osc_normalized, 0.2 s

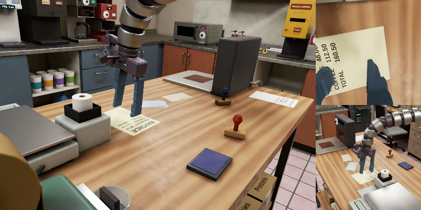R 690 -381 47, 20 -5 -98, 95 -24 20, 72. Camera 267 313 361, 34 -87 -36, -92 -39 7

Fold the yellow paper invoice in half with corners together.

[0.006, 0.023, -0.121, -0.006, 0.013, 0.013, -0.24]
